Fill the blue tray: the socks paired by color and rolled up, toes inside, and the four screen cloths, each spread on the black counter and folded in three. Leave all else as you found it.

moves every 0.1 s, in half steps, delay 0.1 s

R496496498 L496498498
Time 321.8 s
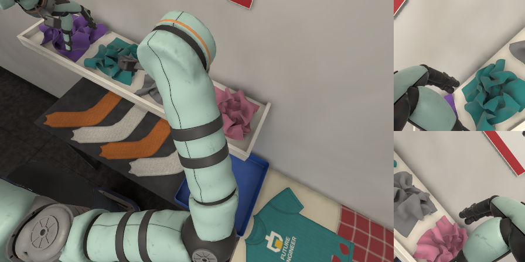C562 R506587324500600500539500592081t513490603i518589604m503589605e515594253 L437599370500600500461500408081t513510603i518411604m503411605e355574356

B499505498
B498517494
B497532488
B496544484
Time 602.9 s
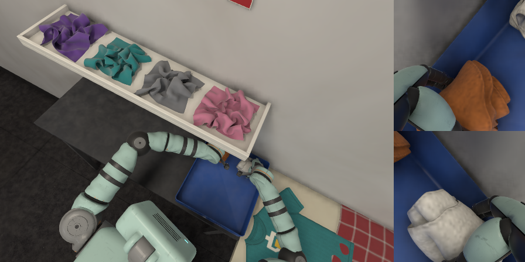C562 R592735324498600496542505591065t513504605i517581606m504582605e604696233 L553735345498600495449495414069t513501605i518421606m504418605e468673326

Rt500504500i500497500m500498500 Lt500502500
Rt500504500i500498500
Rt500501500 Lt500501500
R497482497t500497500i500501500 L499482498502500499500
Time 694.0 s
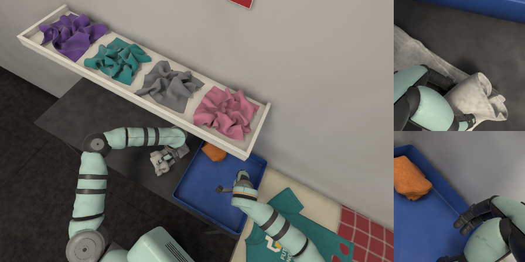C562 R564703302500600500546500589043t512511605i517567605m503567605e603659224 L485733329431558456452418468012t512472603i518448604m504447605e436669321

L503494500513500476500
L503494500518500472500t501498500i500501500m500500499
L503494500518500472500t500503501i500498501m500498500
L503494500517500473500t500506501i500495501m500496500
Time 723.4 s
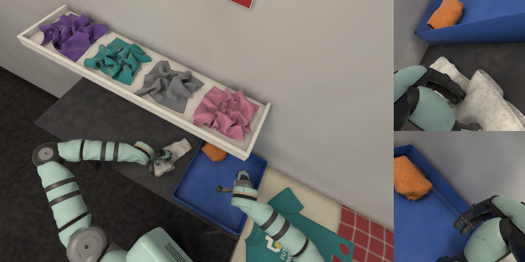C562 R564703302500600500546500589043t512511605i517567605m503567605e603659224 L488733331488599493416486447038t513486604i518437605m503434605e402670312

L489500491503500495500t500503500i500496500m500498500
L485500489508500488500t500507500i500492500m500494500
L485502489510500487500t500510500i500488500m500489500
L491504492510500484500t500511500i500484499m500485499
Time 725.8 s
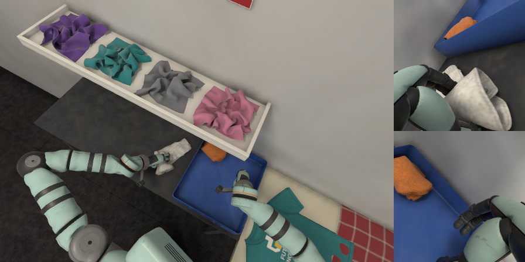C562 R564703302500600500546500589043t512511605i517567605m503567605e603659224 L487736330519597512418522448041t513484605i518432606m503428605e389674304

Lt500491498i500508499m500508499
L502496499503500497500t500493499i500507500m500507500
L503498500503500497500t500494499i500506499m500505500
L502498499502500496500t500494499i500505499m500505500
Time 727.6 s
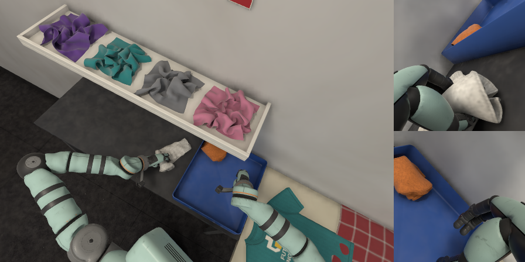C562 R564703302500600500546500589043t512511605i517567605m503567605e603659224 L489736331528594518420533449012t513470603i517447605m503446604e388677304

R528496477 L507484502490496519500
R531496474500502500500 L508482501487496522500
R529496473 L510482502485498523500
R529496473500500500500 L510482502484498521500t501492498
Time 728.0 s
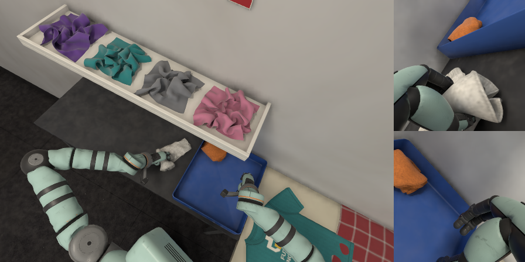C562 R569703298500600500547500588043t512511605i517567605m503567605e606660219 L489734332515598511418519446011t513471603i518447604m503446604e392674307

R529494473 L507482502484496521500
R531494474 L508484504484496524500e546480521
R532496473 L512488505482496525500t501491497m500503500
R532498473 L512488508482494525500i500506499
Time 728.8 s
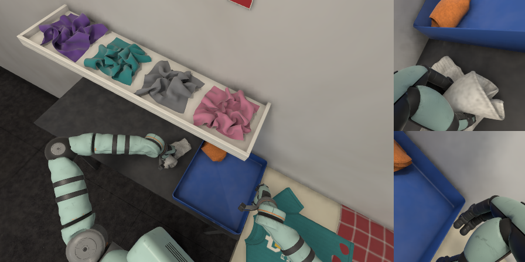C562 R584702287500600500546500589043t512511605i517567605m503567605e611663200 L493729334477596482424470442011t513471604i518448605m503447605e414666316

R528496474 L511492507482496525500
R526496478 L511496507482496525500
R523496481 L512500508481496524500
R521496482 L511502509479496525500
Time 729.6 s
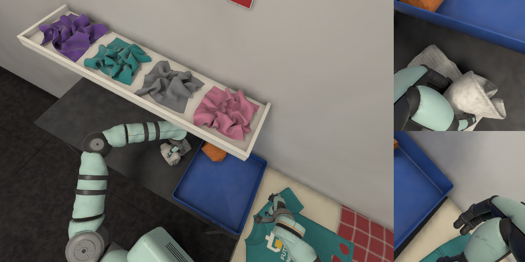C562 R595702278500600500547500588043t512511605i517567605m503567605e612664188 L497728337448572455445431453010t513471604i517449605m503448605e438666320

R518496485 L511504507484498521500
R509496492 L509506505492498512500
R500496497 L507508505497498505500
L505510506
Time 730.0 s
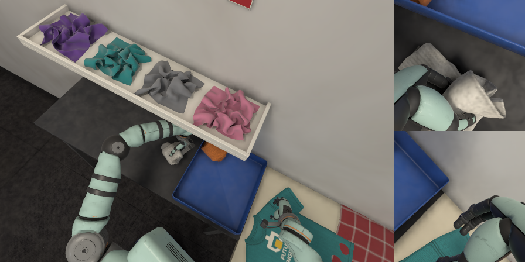C562 R599702276500600500547500589043t512511605i517567605m503567605e612665184 L499729339439558446457419461010t513471604i517449605m504448604e451669320

L505510506498500501500
L507510505498498501500
L505508503
L501502502
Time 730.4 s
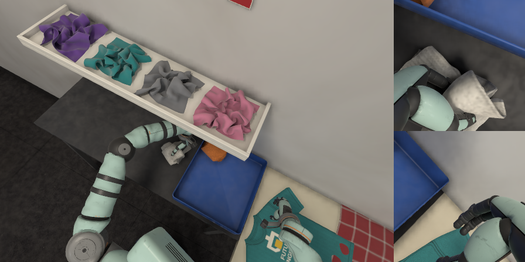C562 R599702275500600500547500588043t512511605i517567605m503567605e612665184 L501732341439556444459417462010t513471604i517449605m504448604e456672319

hold
hold
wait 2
L496498498
R494496500 L494498500
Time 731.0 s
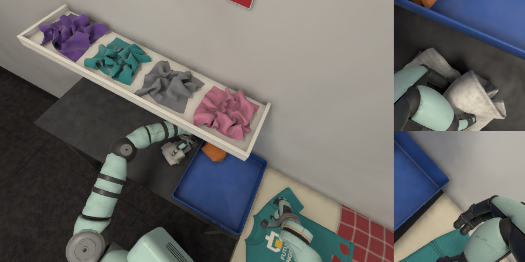C562 R599702275500600500547500588043t512511605i517567605m503567605e612665184 L502732341439556444459417462010t513471604i517449605m504448604e456673319

L494498500498500501500
hold
hold
hold
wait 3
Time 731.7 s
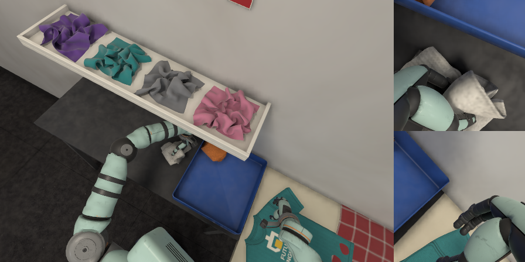C562 R598702276500600500547500588043t512511605i517567605m503567605e612665184 L501732341439556444459417462010t513471604i517449605m504448604e456673319

L499496498
hold
hold
L497496497508500494500t501491497
L499496498516500484500t500497499i500502500m499500500
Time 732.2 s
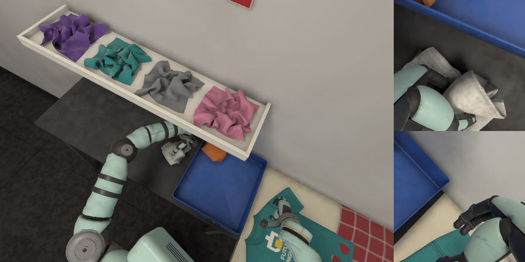C562 R598702276500600500547500588043t512511605i517567605m503567605e612665184 L502732341440558445458419460010t513471604i517449605m504448604e455672320

L498494501517500480500t500503501i500498501m499498501
L498494501519500479500t500503501
L498494501520500478500t500505500i500496500m500496500
L498494501519500479500t500502500i500499500m500499500
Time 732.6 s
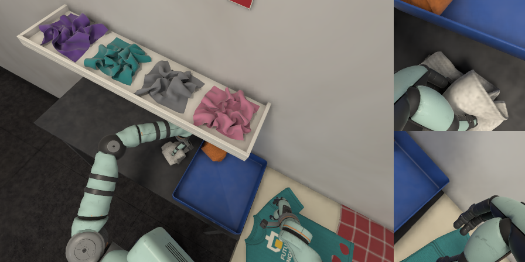C562 R598702276500600500547500588043t512511605i517567605m503567605e612665184 L502732342450574455446433449017t513475605i517446606m503446605e444669321

L500494500519500479500t500505500i500495500m500496500
L500496500519500479500t500503500i500499500m501500500
L503496503519500476500t500508499i500494500m500495500
L508496509521500475500t500500499i500501500m501500500
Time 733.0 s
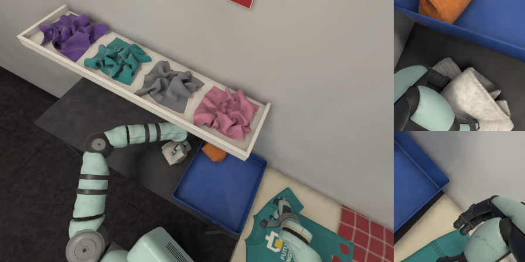C562 R598702276500600500547500588043t512511605i517567605m503567605e612665184 L503732343461585466437448442024t513479605i517443606m503443605e437668321

L512494511521500475500t500504500i500495500m500495500
L512494511522500476500t500499500i500499500m500498500
L511496509519500479500t500506501i500493500m500493500
L511496509514500483500t500499500i500500499m500499500
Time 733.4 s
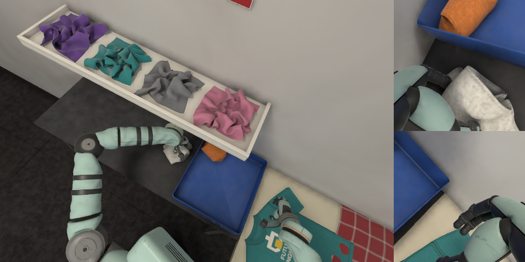C562 R598702276500600500547500588043t512511605i517567605m503567605e612665184 L506732346478595481430470435030t513482604i518439606m504440605e430669320

L511498509512500487500t500505500i500495500m500495500
L511496509511500488500t500499500i500501500m500501500
L512496511509500489500t500505500i500495500m500495500
L511498509509500489500
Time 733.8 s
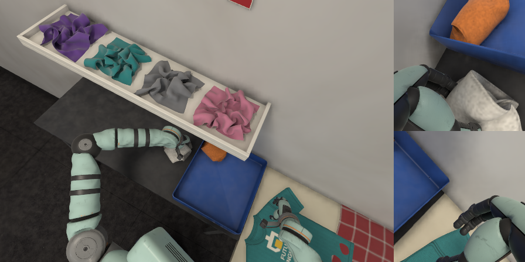C562 R598702276500600500547500588043t512511605i517567605m503567605e612665184 L510732349487599489427483433036t513485605i518436606m504436606e427670320

L507498505508500491500
L501496502i500498500
hold
hold
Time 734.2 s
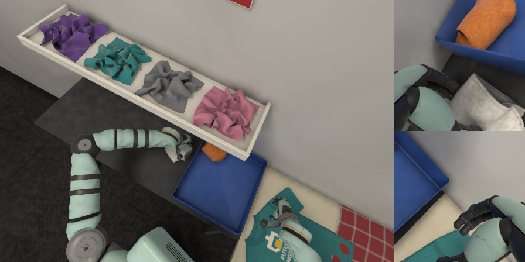C562 R598702276500600500547500588043t512511605i517567605m503567605e612665184 L511732350492599493427490433044t513489605i518432605m504432606e426671320

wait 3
L494498500 B501499500
L490498498 B502497500
L489498499 B502495500
L486496499 B503494500
L483496496 B504493500
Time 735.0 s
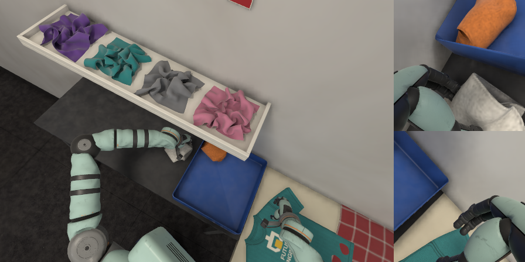C562 R599702276500600500547500588043t512511605i517567605m503567605e613665184 L511732351492599493427490433044t513489605i518432605m504432606e426671320

L482498497 B504492500
L479498500 B505492500
L477496498 B505492500
L477498498 B504491500
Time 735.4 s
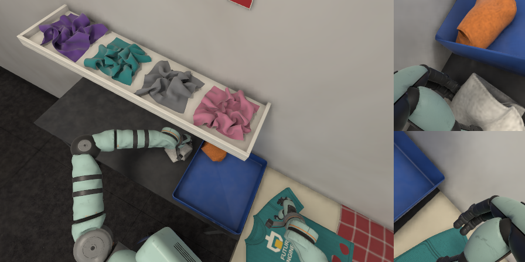C562 R604702276500600500547500588043t512511605i517567605m503567605e618665184 L511732351492599494427490433044t513489605i518432605m504432606e426671319

L480496498 B504492500
L485496497 B504493500
L486498499 B503494499
L489498499 B503496500
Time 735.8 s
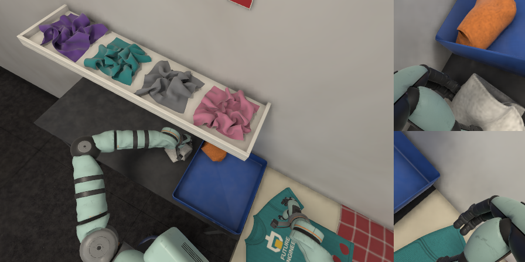C562 R607702276500600500547500588043t512511605i517567605m503567605e621665184 L511732350492599494427490433044t513489605i518432605m504432606e426671319

L490496498 B502497500
hold
hold
hold
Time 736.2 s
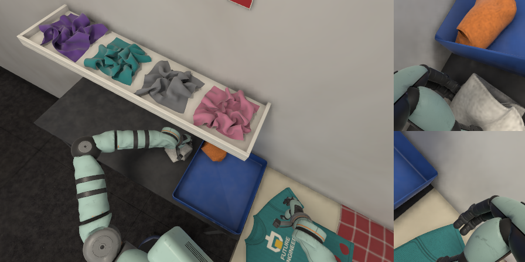C562 R609702276500600500547500588043t512511605i517567605m503567605e622665184 L511732350492599493427490433044t513489605i518432605m504432606e426671318

hold
hold
hold
hold
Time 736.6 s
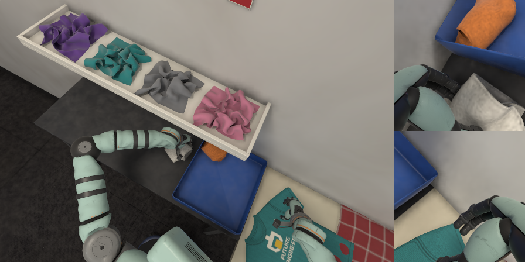C562 R609702276500600500547500588043t512511605i517567605m503567605e622665184 L511732350492599493427490433044t513489605i518432605m504432606e427671318

hold
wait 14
L496496495503500497500t500498500i500502500m500502500
L494494492506500492500t500495500i500503500
L494494492508500491500t500491499i500505499m500503499
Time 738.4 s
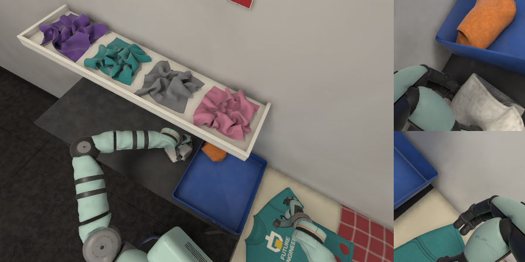C562 R609702276500600500547500588043t512511605i517567605m503567605e622665184 L511732350493600495427492433043t513488605i518433605m504433606e426671318

L494496492506502492500t501488498i500507499m500504499
L492500494508502491500t500491498m500504499
L494502492509500489500t500496499i500503500
L494504492508500488500t500501500i500499500m500501500
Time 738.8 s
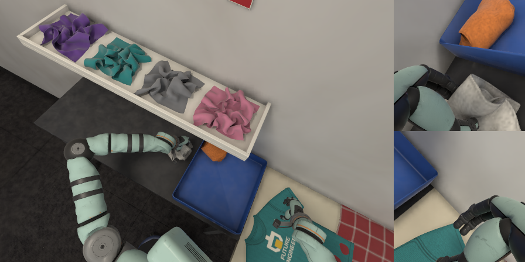C562 R609702276500600500547500588043t512511605i517567605m503567605e622665184 L510732349502600502426503433027t513478603i518440605m504437604e420672316

L494504492508500491500t500506501i500497500m500498500
L492504494509500489500t500512502i500492501m500494501
L495504494509500489500t500508501i500496501m500497501
L496502495508500491500t500507501i500497501m500498501
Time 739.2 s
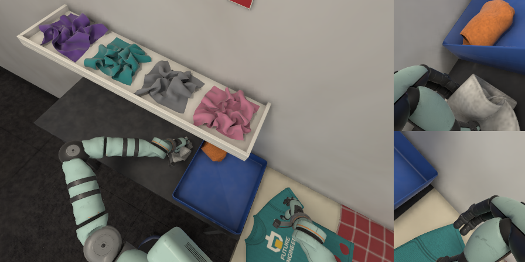C562 R609702276500600500547500588043t512511605i517567605m503567605e622665184 L509734348509599509426513433040t513486605i518434605m504434605e416674315

L497500497505500493500t499500500i500503500m500503500
L499500498505500493500t500494499m500501499
L499500498505500493500t500488498i500505499m500502499
L499500498506500495500t501486498i500506499m500502499
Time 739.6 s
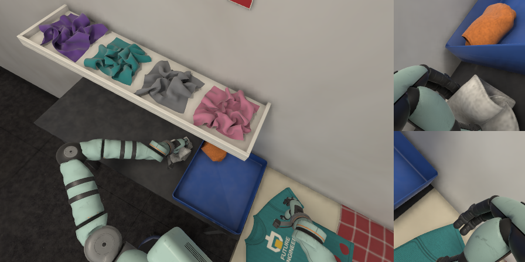C562 R609702276500600500547500588043t512511605i517567605m503567605e622665184 L509734348514598512427519434037t513485604i518436605m504435605e415676314

L499500498506500495500i500506499m500503500
L499498498505500493500t501492499i500505499m500503500
L499498498505500493500t500494499i500505499m500504500
L500498500505500493500t500494499
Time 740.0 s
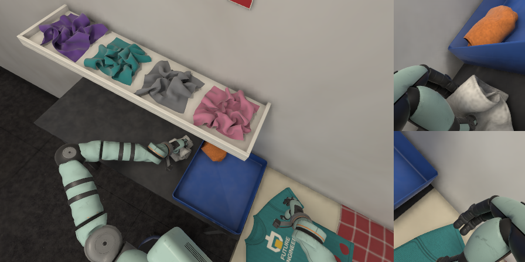C562 R609702276500600500547500588043t512511605i517567605m503567605e622665184 L509734348518597516428524435022t513474603i518441604m504438605e413677314

L500498500506500495500i500504500m500503500
L499500498506500495500t500495499i500504500m500503500
L499500498505500493500
L499500498505500493500t501495499i500504499m500503500
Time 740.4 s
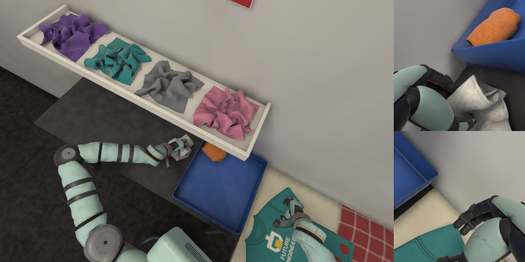C562 R609702276500600500547500588043t512511605i517567605m503567605e622665184 L509735348522595520429530436017t513472603i518443605m504441605e412679313

L499498498505500496500t501494499i500505499m500503500
L499498498503500497500
Lm500503499
Lt500494498i500505499m500503499
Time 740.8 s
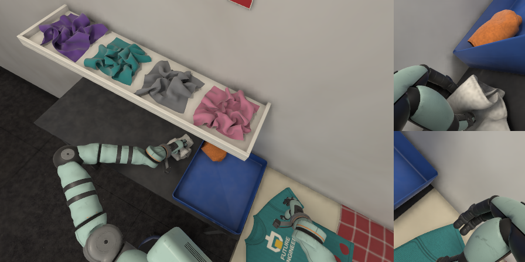C562 R609702276500600500547500588043t512511605i517567605m503567605e622665184 L509735348525594523430534437013t513471603i518445605m504444605e411680313

Lm500503499
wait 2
L501492502492500509500
L501486502483500520500
L503484500480500522500
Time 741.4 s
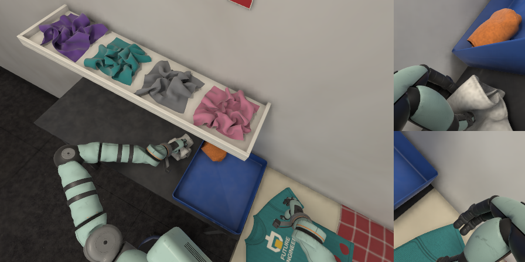C562 R609702276500600500547500588043t512511605i517567605m503567605e622665184 L509734349521596519429528435013t513471603i518446604m504444604e412679313

L503482500480500522500
L501482502480500522500t501494498e539472512
L501482502480500522500e537472510
L500486500478500524500m500502500
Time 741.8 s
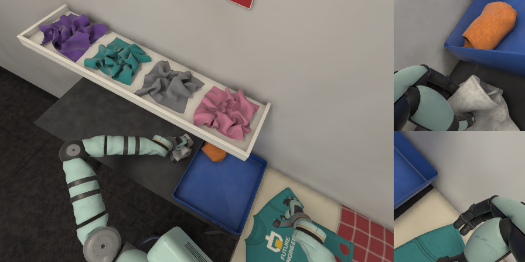C562 R609702276500600500547500588043t512511605i517567605m503567605e622665184 L509731349504600503426505433013t513470603i518446604m504445604e418672315

L500488497478500526500
L500490497478500526500
L502490499478500524500t500493498i499504499
L500492500477498525500
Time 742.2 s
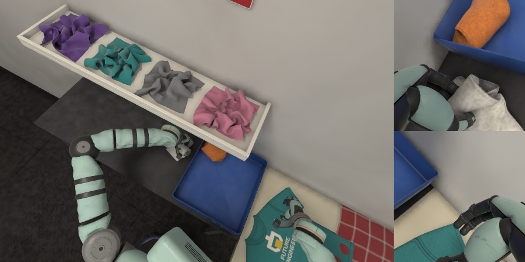C562 R609702276500600500547500588043t512511605i517567605m503567605e622664184 L509729348485598486427480434012t513470603i518446604m504445605e427668317

L499492498478500526500
L500492497478500526500
L502492499478500524500
L500496500480500522500
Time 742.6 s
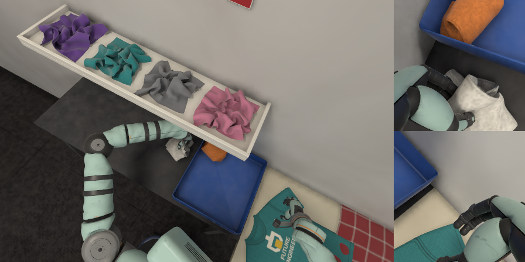C562 R609702276500600500547500588043t512511605i517567605m503567605e622664184 L509728348467589469434455440012t513470603i517446604m504445605e438667320

L499500498481500524500
L500500500482500523500i500504499
L500502500481500521500
L499502498481500521500
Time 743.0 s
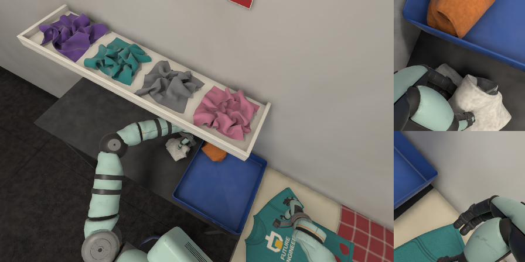C562 R609702276500600500547500588043t512511605i517567605m503567605e622664184 L508728348453577457443436448012t513470603i517446604m504445605e449667321

L499504498481500521500
L500502500483500520500
L500504500484500519500
L500508500490500513500
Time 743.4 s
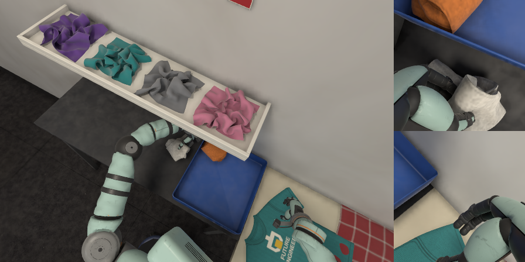C562 R609702276500600500547500588043t512511605i517567605m503567605e622664184 L508729348442561446454421459012t513470603i517446604m504445605e461671320

L501512502e526530499
L503512503e517530501
L503512503e516526500
hold
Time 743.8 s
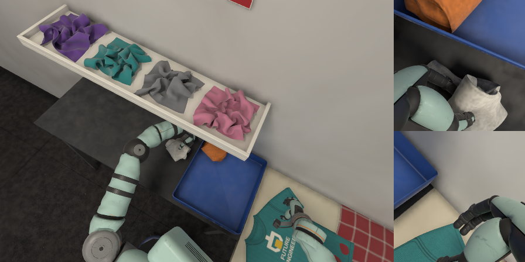C562 R609702276500600500547500588043t512511605i517567605m503567605e622665184 L509731348440557445458418461012t513470603i517446604m504445605e467676320

hold
hold
hold
hold
L500498500511500488500
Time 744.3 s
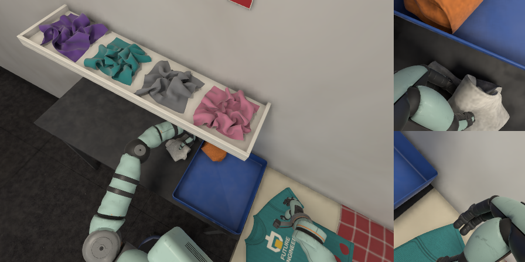C562 R609702276500600500547500588043t512511605i517567605m503567605e622665184 L510732349440557445458418461012t513470603i517446604m504445605e467677320

L501496502520500478500
L498492501524500472500t501496499i500503500
L500494500524500472500t500503500i500499500m500499500
L501496502524500472500t500508502i500497501m500498501
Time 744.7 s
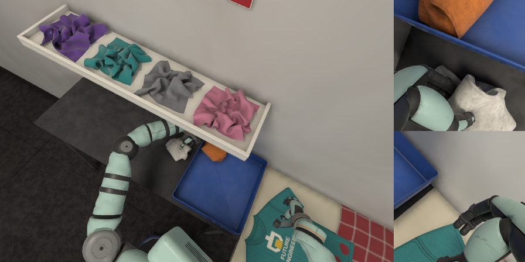C562 R609702276500600500547500588043t512511605i517567605m503567605e622665184 L510732349450574455446433450012t513470603i517446605m504445605e457674322

L501496502524500472500t500508501i500497500m500497500
L504494502521500475500t500510501i500495500m500496500
L505492503519500479500t500506500i500497500m500498500
L505494506517500480500t500506500i500495500m500496500
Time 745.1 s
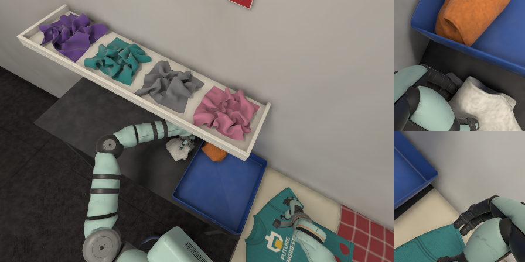C562 R609702276500600500547500588043t512511605i517567605m503567605e622665184 L512732351467590471434456440028t513481605i517441605m504441605e443673322

L505496506517500480500t500501500i500498500m500498500
L507496505517500480500t500503500i500496500m500495500
L505494506516500481500t500501500i500498500m500497500
L505496506513500484500t500503500i500496500m500496500
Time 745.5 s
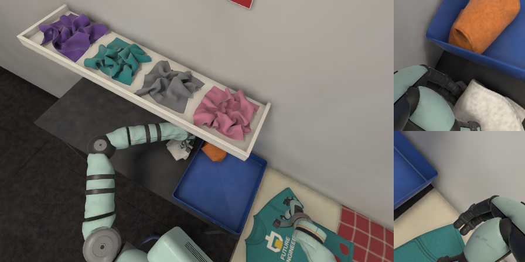C562 R609702276500600500547500588043t512511605i517567605m503567605e622665184 L515732353481597483428474435034t513484605i517437605m504437605e436674321

L508496506510500487500i500498500
L509496508509500489500t500503500i500497500m500498500
L509498508508500491500m500498500
L508498506508500491500t500502500
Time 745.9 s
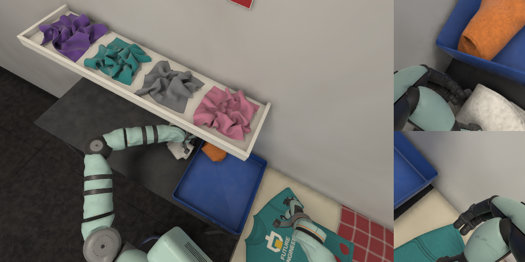C562 R609702276500600500547500588043t512511605i517567605m503567605e622665184 L517732355488599489427484434039t512487605i518435605m504435605e435675321

L508496506508500491500
L504496505505500493500
L500498500503500497500
hold
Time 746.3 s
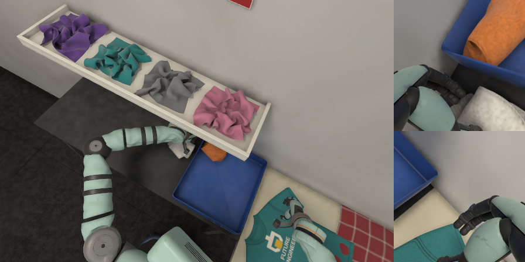C562 R609702276500600500547500588043t512511605i517567605m503567605e622665184 L519732357493600494426491433042t512488605i518434605m504434605e434676321

hold
L493488498502500499500t500499500
L489478496505500496500t500498500
L489476496505500493500t500499500i500501500m500501500
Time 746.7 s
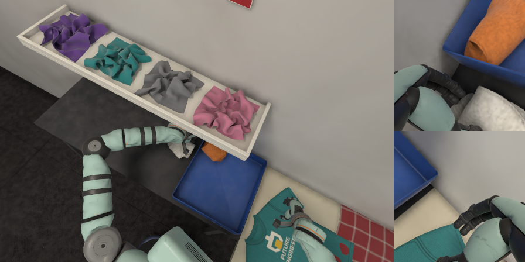C562 R609702276500600500547500588043t512511605i517567605m503567605e622665184 L518731357494600495426492433042t512488605i518434605m504434605e433676321

L488478495505500493500t500498500i500502500m500502500
L481484487503500495500t500496500
L475492482505500496500t500498500m500502500
L472498479505500496500t500497500i500502500
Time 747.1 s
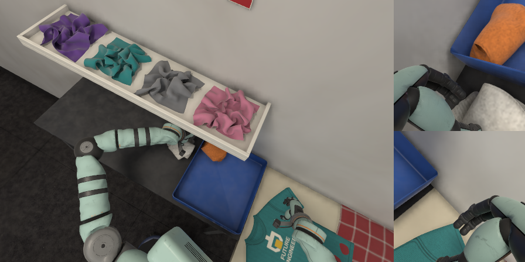C562 R609702276500600500547500588043t512511605i517567605m503567605e622665184 L515727355498600499426498433038t513485605i518435605m504435605e428674319

L472498479503500495500t501493499i500505500m500503500
L474496478505500493500t500499500i501500500m499500500
L475498479505500493500t500496499i500502500m500502500
L484508487503500495500t500502500i500499500m500501500
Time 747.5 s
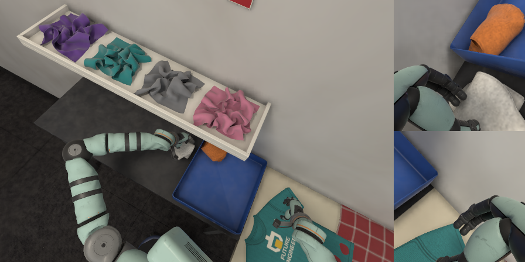C562 R609702276500600500547500588043t512511605i517567605m503567605e622665184 L508727350504600503426505433032t513482604i518438605m503437605e418674315

L493516495506500495500e493504498
L496518498508500494500
L497518497506500492500t500502500
L497520497505500493500
